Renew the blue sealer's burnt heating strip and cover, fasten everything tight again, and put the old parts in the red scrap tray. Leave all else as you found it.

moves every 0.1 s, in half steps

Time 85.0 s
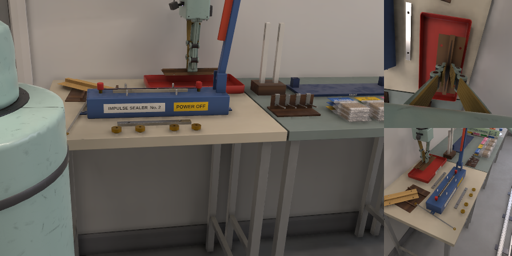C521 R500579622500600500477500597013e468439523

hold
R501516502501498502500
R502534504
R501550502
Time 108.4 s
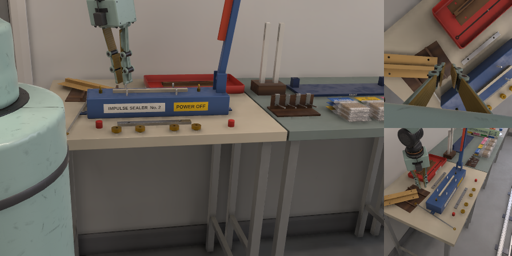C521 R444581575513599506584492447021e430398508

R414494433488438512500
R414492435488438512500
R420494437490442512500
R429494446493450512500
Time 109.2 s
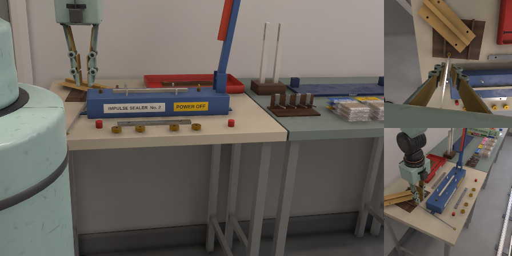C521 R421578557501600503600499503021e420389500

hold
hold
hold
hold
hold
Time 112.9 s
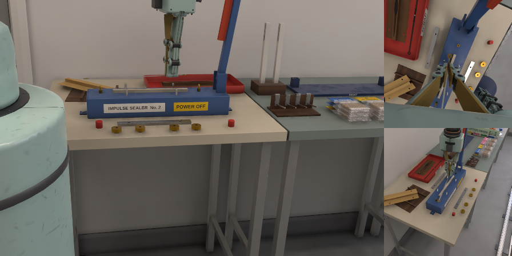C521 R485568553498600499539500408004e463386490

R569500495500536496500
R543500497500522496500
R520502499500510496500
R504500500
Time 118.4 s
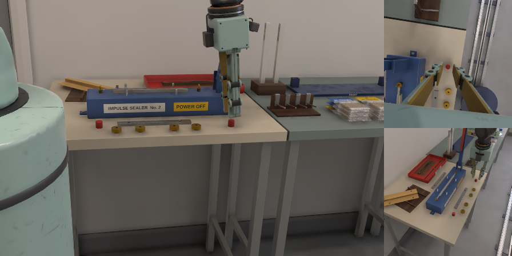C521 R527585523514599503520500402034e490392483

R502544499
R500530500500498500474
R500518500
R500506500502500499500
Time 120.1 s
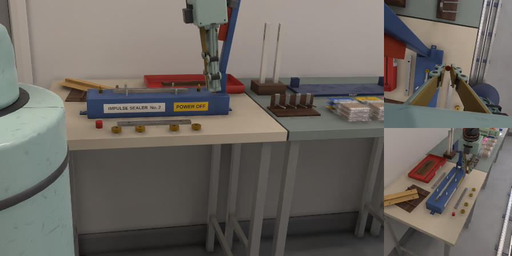C521 R513571539515599502520499402016e476385484

R448470575
R461486575
R478498560
R490500538
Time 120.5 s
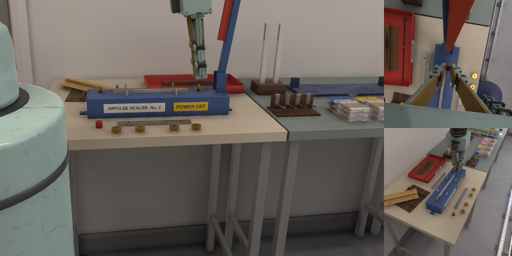C521 R505568552514599501520499402016e468386489

R497500517
R500502504503500501500
hold
hold
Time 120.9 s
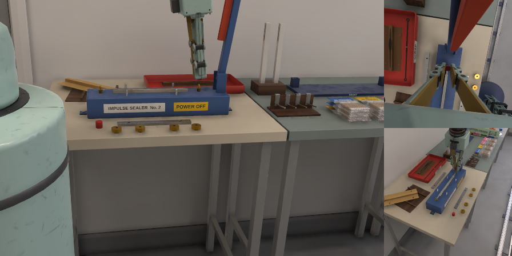C521 R505568554514599503521500402016e468387489

hold
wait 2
R500508500
R500518500
R500524500
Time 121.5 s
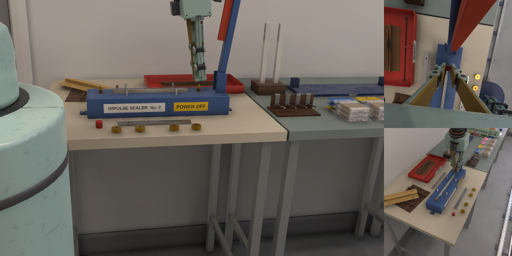C521 R505570554514599503521500402016e468388490

R500524500
R500524500
R500524500
R500522500
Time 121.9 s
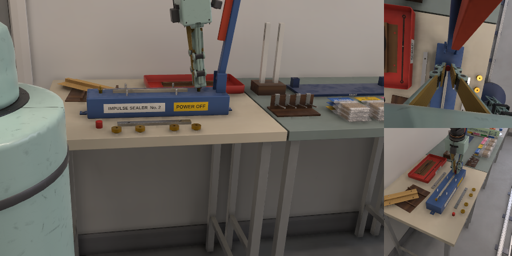C521 R505574554514599503520500402016e469391493

R500522500
R500524500
hold
hold
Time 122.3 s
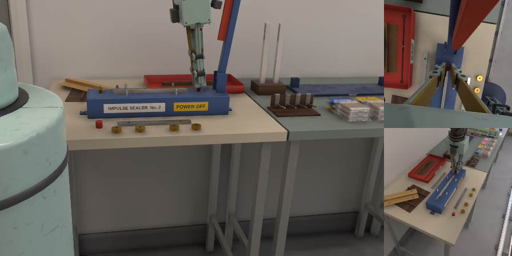C521 R505574554514599503521500402016e469391493

R500516500
R500508500
R500500500
R499496498
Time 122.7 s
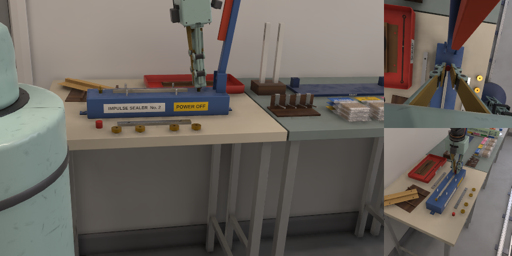C521 R505574554514599503520500402016e469391493

R500494500
hold
hold
R499494498499500498517
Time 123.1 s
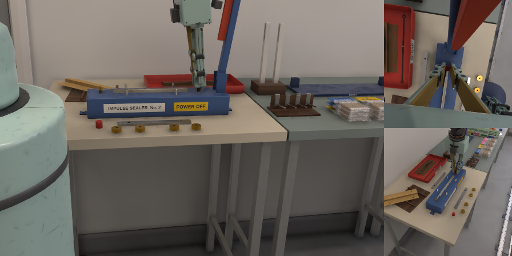C521 R505574554514599503520500402016e469391493

hold
hold
hold
hold
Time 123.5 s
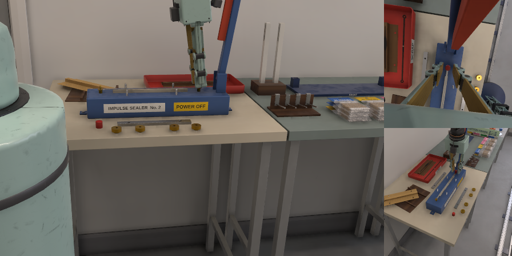C521 R505574554514599503521500402034e469390492

hold
hold
hold
R494484496
R481472489501500502500
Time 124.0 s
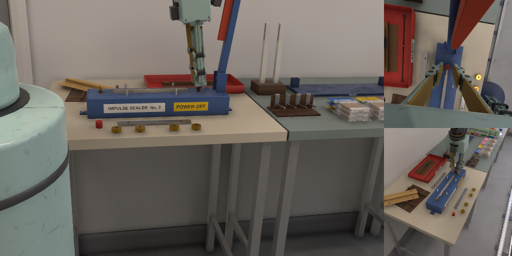C521 R504572553514599503521500402034e468390492

R455474473
R431490456498500505500
R415502446
R412504443499502507500
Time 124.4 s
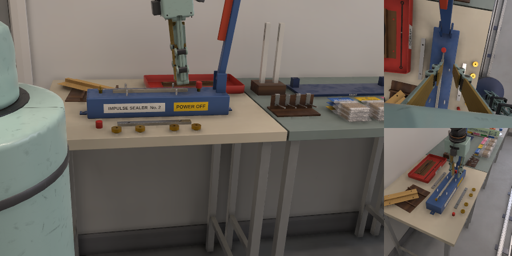C521 R489569543512599503521501402034e462383488

R409506442497502508500
R412506443495500509500
R410506444495500509500
R412508443497500508500
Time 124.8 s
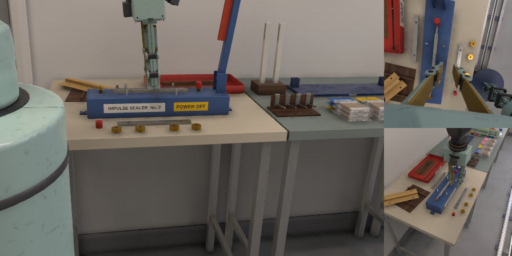C521 R471571531508600502520501402034e453378486

R412508443497500508500
R412512443495500509500
R413522442495500509500
R417530445495500509500
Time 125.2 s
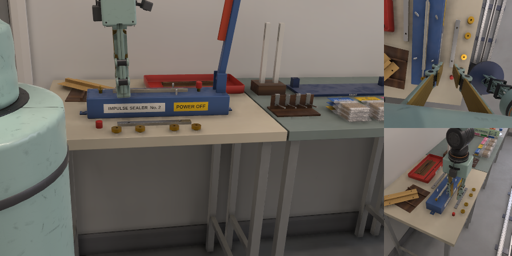C521 R452574519504600501520501402034e444376485

R425542452497500508500
R440548460496500506500
R459542471
R475526481497500504500
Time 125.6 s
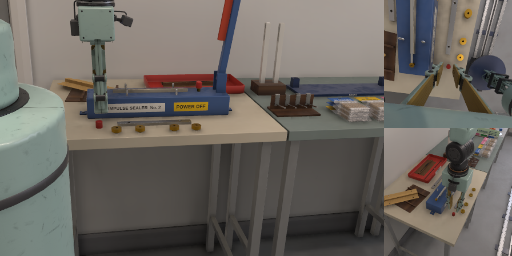C521 R441582512501600500520500402034e438381492

R488514490
R496506497499500503500
hold
hold
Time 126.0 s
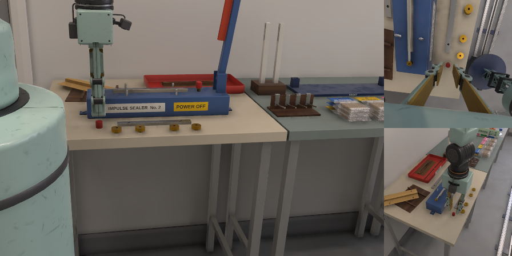C521 R440583511500600500520500402034e437382493

hold
hold
hold
R499520498
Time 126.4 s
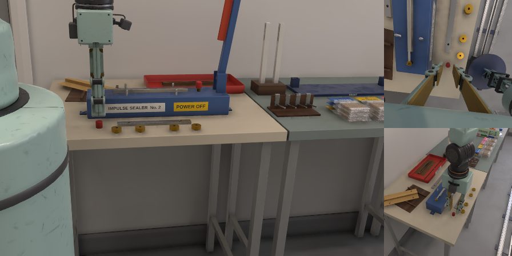C521 R440583511500600500520500402034e438382493

R499540498
R500544500
R500532500500500500474
R500518500
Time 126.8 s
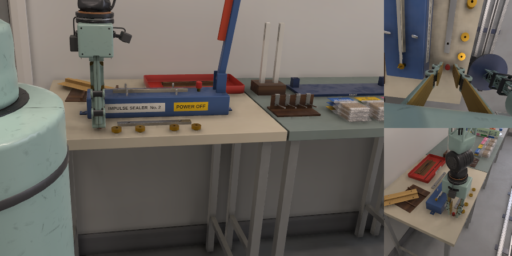C521 R440592511500600499520499402032e439389499

hold
hold
hold
hold
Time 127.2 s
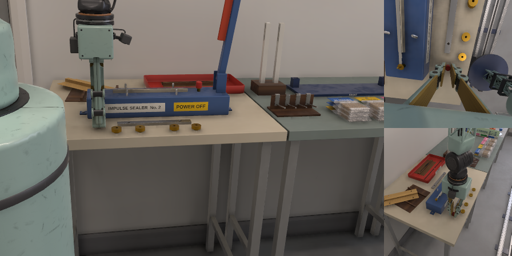C521 R440592511500600500520500402016e439390500

hold
hold
R500478500
R499454503
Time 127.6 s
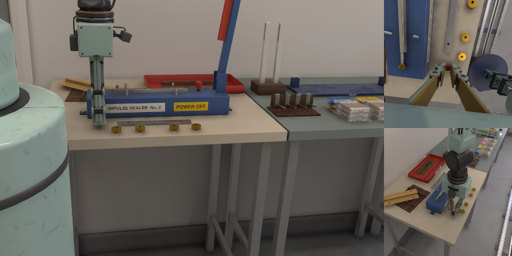C521 R440589511500600500520500402016e438389499

R496428520
R494420543500500500500
R492422564
R491434580
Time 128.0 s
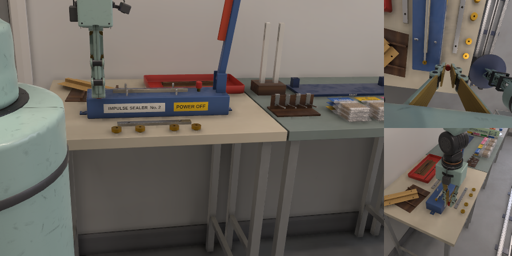C521 R439574519500600500520500402016e435376487

R488456593
R488474593
R490490574
R494498546
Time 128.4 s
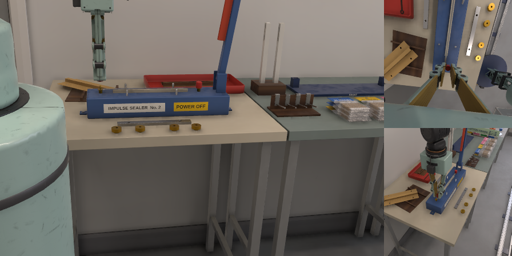C521 R436568537500600498520498402016e431376488

R497502521
hold
R500500500
hold
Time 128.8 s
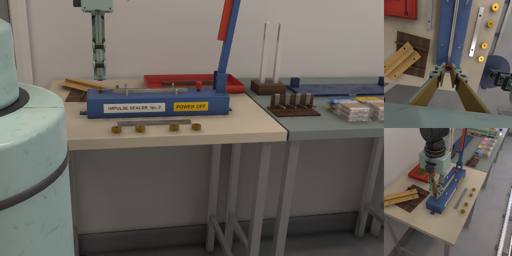C521 R436568539500600500520500402016e431377488

hold
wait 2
R498510501
R497520499
R498526501
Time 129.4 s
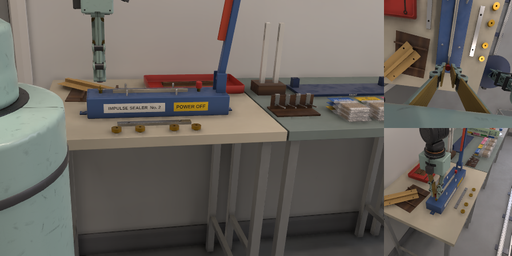C521 R436569539500600500520500402016e431378490

R500522500
R500522500
R499524498
R500524500
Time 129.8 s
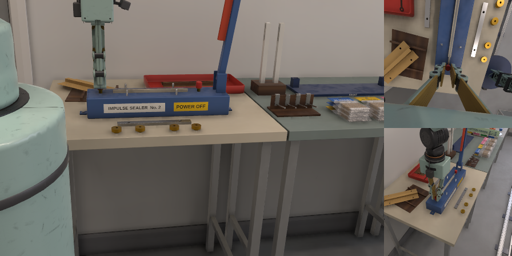C521 R436574539500600500520500402016e432381493

R500522500
R500524500
hold
hold
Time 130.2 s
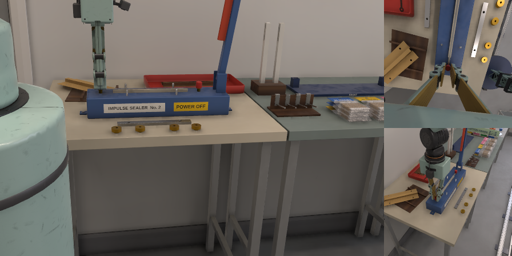C521 R436575539500600500520500402016e431382493

R499514498
R499506498
R499500498
R499496498
hold
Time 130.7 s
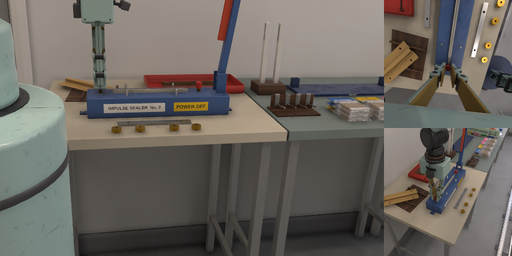C521 R436575539500600500520500402016e432381493

hold
R499494498500500500517
hold
hold
R498496501
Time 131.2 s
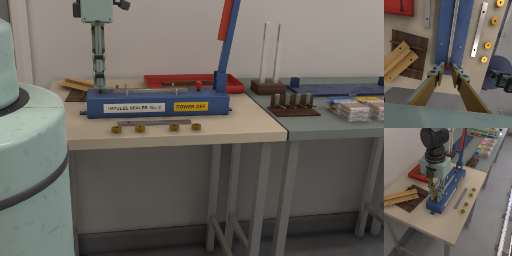C521 R436574539500600500520500402026e431381493

hold
hold
hold
hold
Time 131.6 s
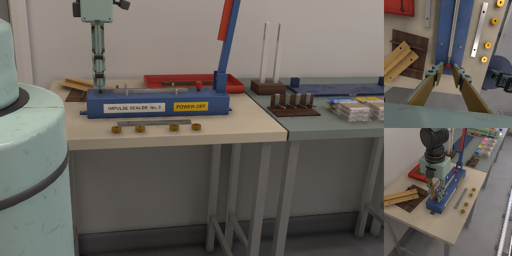C521 R436574539500600500520500402034e431381493

R497484508498504501500
R493470521500508500496
R483474551500520500500
R472492579500532500500
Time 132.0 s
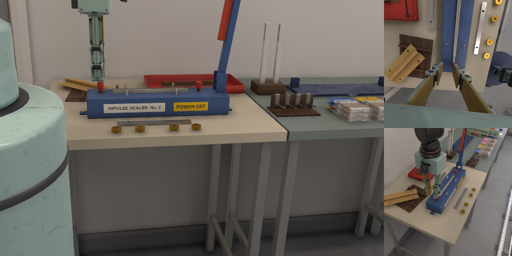C521 R433569547500600500510500400030e430380491

R465510596500538500500
R464516598503538501500
R464522598503538501500
R465526600504538500500
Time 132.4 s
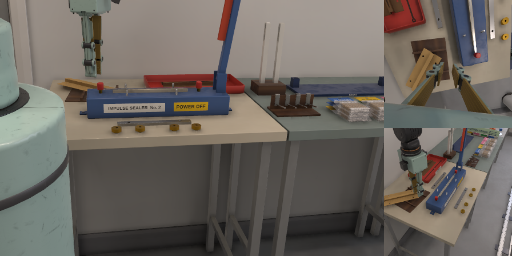C521 R425573567500600498481498402030e424389501

R464528598504538500500
R465528596505538502500
R467528592505536502500
R469524582507532501500
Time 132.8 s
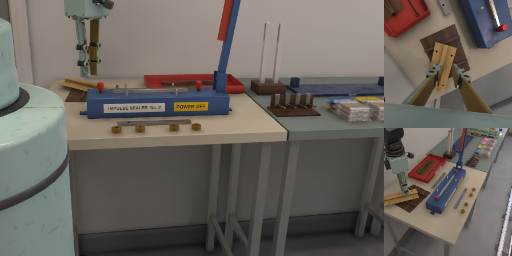C521 R417578587500600498455498411030e419402511

R476516561506524499500
R487510538504514500500
R495504518505506502500
hold
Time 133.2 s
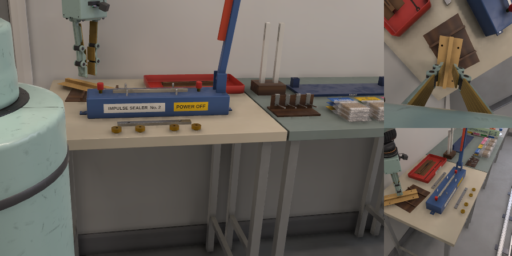C521 R415580594500600500447500415030e417408515

R500502500
hold
hold
hold
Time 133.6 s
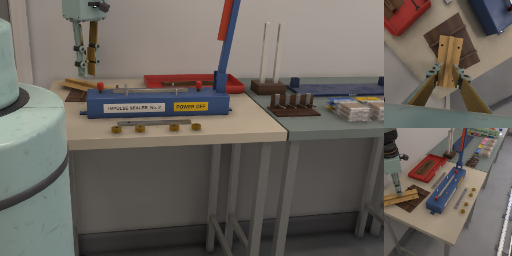C521 R415580594500600501447500415030e417408515

hold
hold
R500520500
R500540500
R501544502
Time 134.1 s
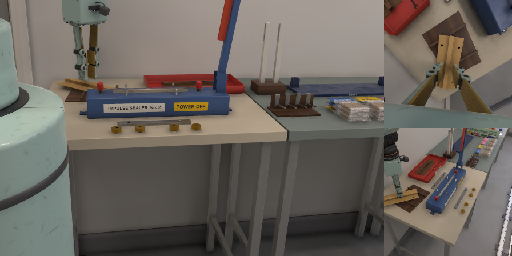C521 R415585594500600500447500415030e417410516

R501528502502500499479
R500514500
hold
hold
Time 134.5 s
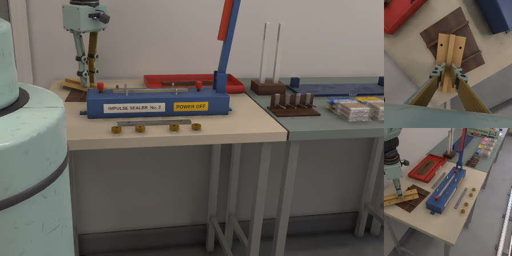C521 R415589594500600501447501415014e417413518

hold
hold
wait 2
R500490500
R500480500497500499500
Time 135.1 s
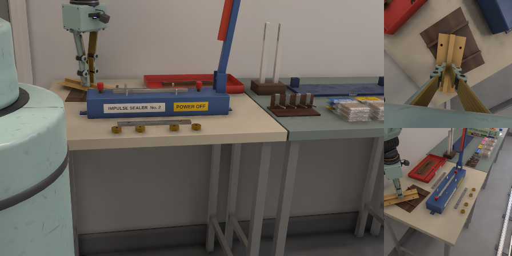C521 R415588594500600501447501415014e417412518

R502466499
R504462498
R512464488498496501500
R526470476500490500500
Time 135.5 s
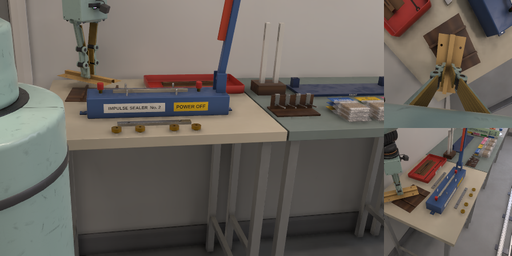C521 R416581593500600500448500414014e418408515

R548474458500482500500
R566468443498474501500
R575466434498470501500
R578470432496470500500
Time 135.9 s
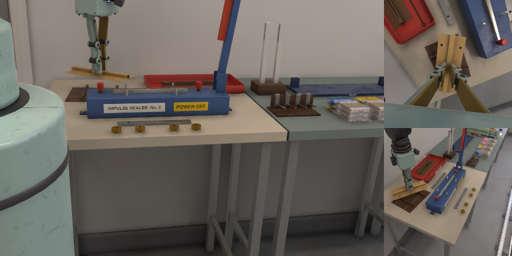C521 R429574582500600502464502407014e426397507

R579476430495470498500
R580482431495468498500
R582484431497468499500
R583488428497468499500
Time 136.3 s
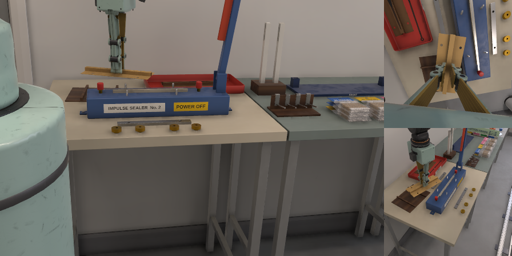C521 R443570569499600501484501401014e437389499

R583490428496468497500
R581494429496468497500
R575500434496470497500
R566506440496474497500
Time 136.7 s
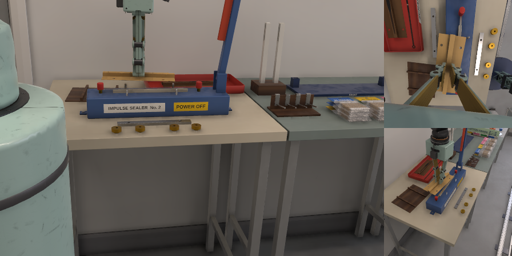C521 R461568555499600501508501400014e449383492

R550512457496482497500
R531512473496488497500
R513508489
hold
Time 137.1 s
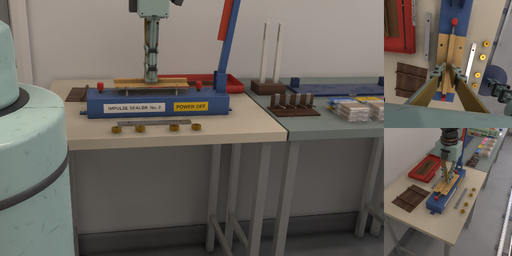C521 R471571546500600500520500402014e454383491

hold
hold
hold
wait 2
R500510500
